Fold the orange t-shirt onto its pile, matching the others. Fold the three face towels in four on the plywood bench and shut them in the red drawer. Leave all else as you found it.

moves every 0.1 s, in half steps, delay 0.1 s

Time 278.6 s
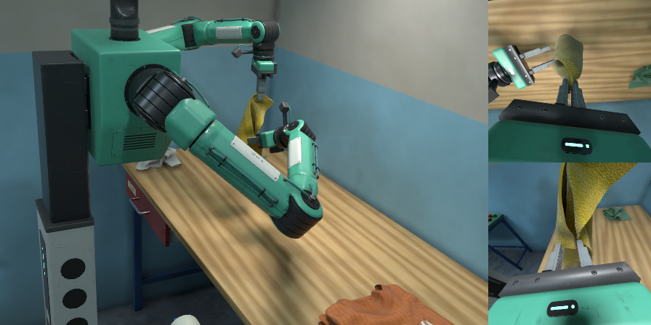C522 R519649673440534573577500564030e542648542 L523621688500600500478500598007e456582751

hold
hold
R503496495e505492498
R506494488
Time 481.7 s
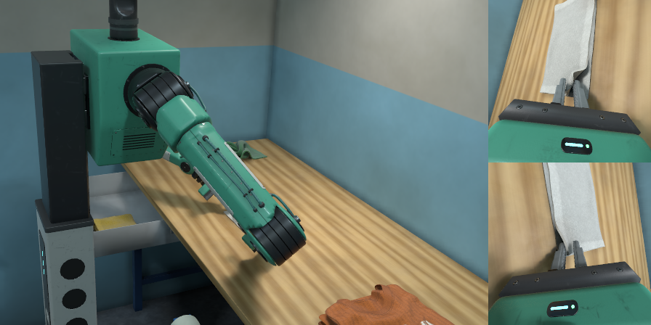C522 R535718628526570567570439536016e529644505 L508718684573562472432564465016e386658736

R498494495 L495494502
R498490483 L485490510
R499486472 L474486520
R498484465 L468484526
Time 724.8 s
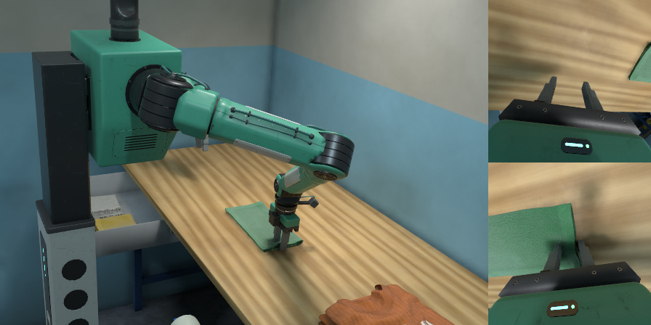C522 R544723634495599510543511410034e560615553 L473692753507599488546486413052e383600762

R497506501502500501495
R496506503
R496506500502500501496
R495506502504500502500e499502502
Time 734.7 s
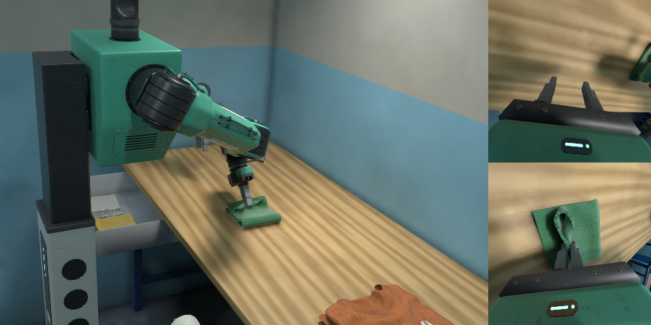C522 R519717687530583453535444425006e515635627 L473692753507599488546486413052e383600762

R496494500500500500509
R498496499
hold
R499498497
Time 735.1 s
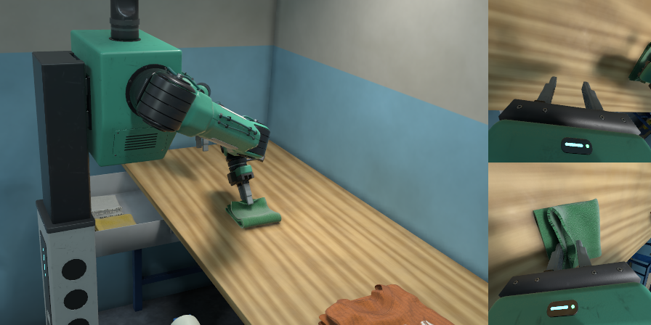C522 R518716688530583452535444425026e515635628 L473692753507599488546486413052e383600762

hold
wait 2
R495490504504498500500
R493484510509496500503
R493480512509498500500
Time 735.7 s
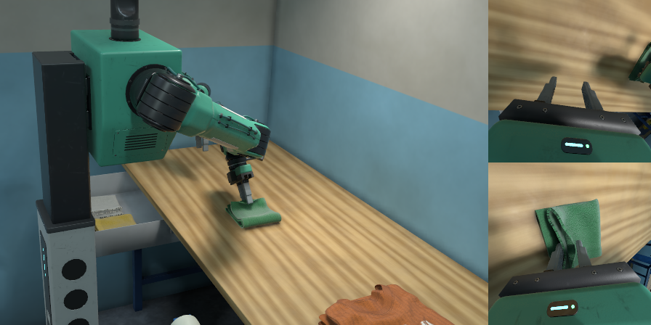C522 R518715689530584455536446424027e515634628 L473692753507599488546486413052e383600762

R493480512509498500500
R492476511512498502500
R494474506512500502500
R498472504512500504500
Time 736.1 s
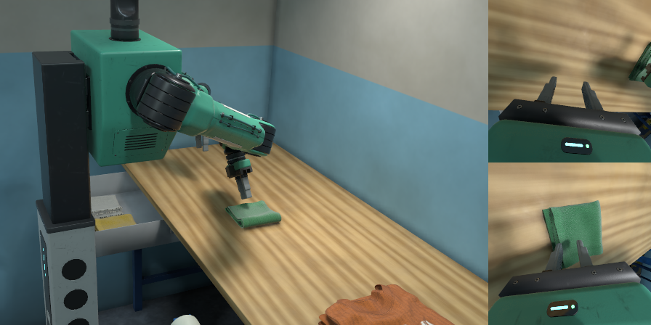C522 R516711692530587462538452421029e519632627 L473692753507599488546486413052e383600762

R495472504512498504500
R495472504512500504500e522482489
R495474504512500504500
R497482501
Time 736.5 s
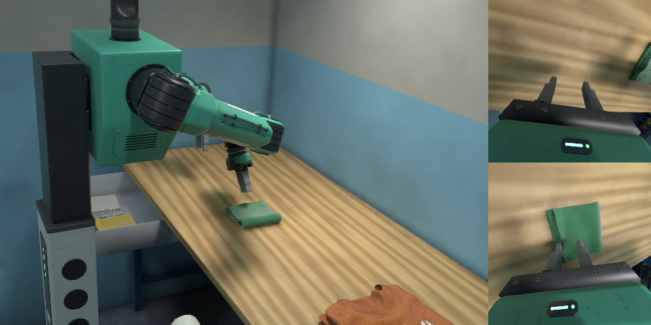C522 R516705693528591469539460417029e524629623 L473692753507599488546486413052e383600762

R499492497
hold
hold
R511482472511500506503 L507500488
R521464448518500512504 L514502478502500501503
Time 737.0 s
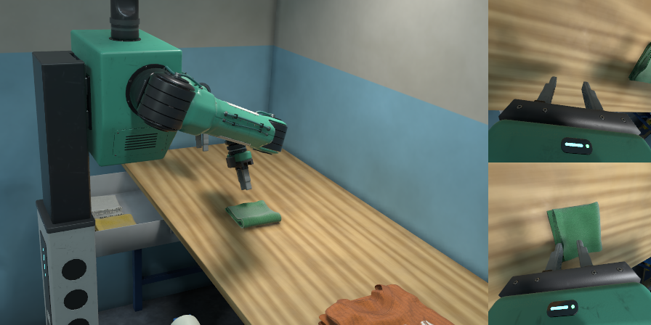C522 R516704694527592471540462416029e526628622 L473692753507599488546486413052e383600762

R532454433522500514500 L520502472
R530454432522500514500 L520502472
R525454436522502514500e566486399 L516504475
R524454438522502514503e557484399 L515504476e528502504
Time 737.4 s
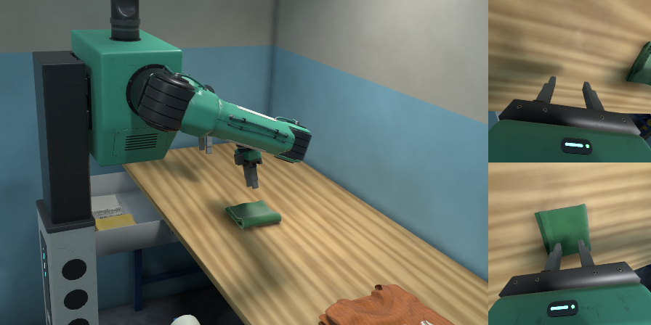C522 R521695682519597486543479412033e543627603 L477693748506599489546487412055e388602763

R526454439522500514500 L518504476
R525458436523498512500 L519504474
R516470433519488510500 L524506465
R505482432515476506500 L531508455498502499500
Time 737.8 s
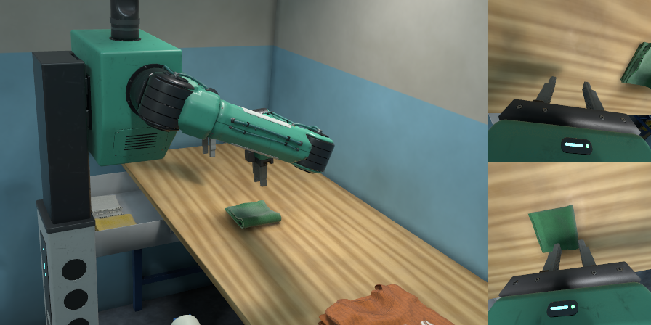C522 R527686669509600502544498410036e554624580 L480694744506599488547487413055e392602763

R500488432514470503500 L535508453
R499488431516468504503 L534510455
R499488431515468506500 L532510454
R499488431515468506500e503482402 L533510452498500499500
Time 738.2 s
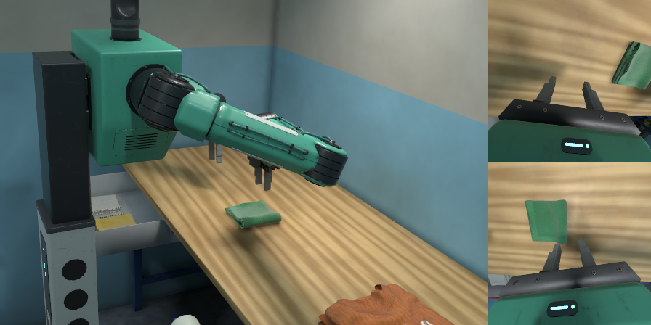C522 R528682655504599516561510421039e558623558 L488697735507599488546486412055e401606764

R499488431516468504500 L535508453e552512496
R499486431514468503500 L535508453
R500488429513468505500 L535508453
R499488431515468506503 L533510452498502499500
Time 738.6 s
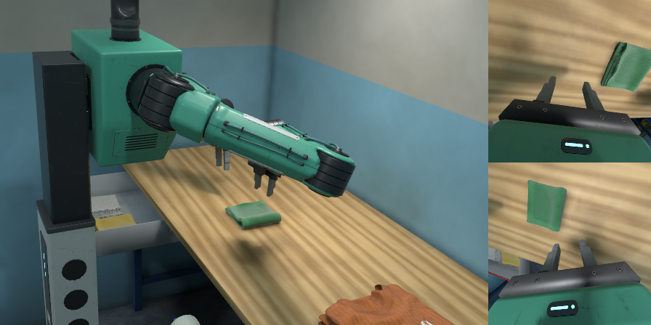C522 R528680640496596527577520440039e557619536 L495699725507599487546485412055e411609763

R499486431516468504500 L535510453
R499486431516468504500 L532510454
R499488431516468504500 L532510454
R499488434516470504500 L534510455498500499500
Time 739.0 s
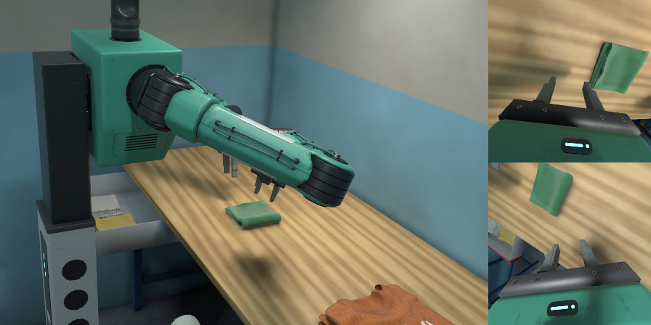C522 R529677626486592536588528463042e551614514 L503702715507599486545484412055e421613761

R504490438518472501500 L530516457e547516485
R509494446519474494500 L524520460
R511496449520474493500 L522522464
R511496449521474495500 L520524463
